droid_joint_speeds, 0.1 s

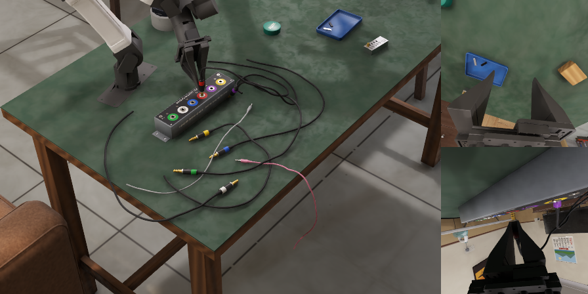R joints 35 -31 151 35 147 62, 286 -290 70, 67 -56 -50, 65 76 1, 12. L joints -1 24 78 78 86 1, 396 295 108, 0 -7 -100, -4 100 -7, 75. Camera 1075 -1524 1229, -37 63 -69, 87 49 -3

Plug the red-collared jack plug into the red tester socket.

[-0.04, 0.02, 0.07, -0.11, -0.06, -0.02, 0.88, 0.00, 0.00, 0.00, 0.00, 0.00, 0.00, 0.00]
